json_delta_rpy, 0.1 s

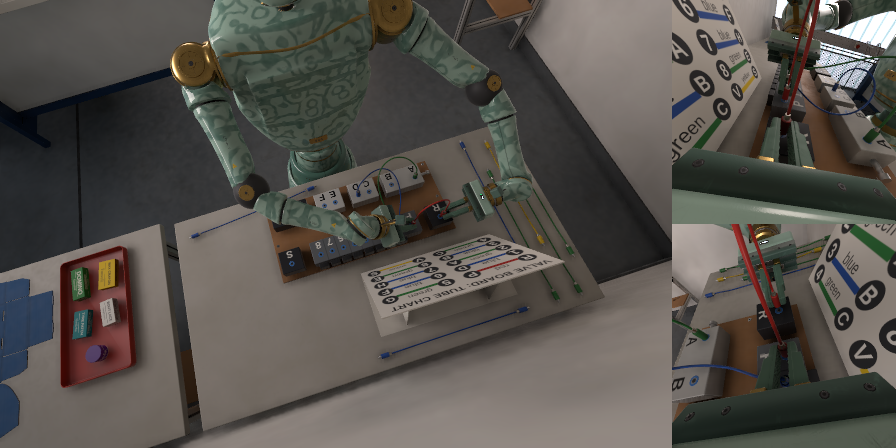R 494 185 894, -2 81 -59, 100 1 -2, 12. L 492 297 890, 0 -97 -26, -100 0 0, 12. Base. Camera 745 -56 1801, -33 3 -94, 29 96 -7

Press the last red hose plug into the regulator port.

{"right": {"grip": 0.00}, "left": {"grip": 0.00}}
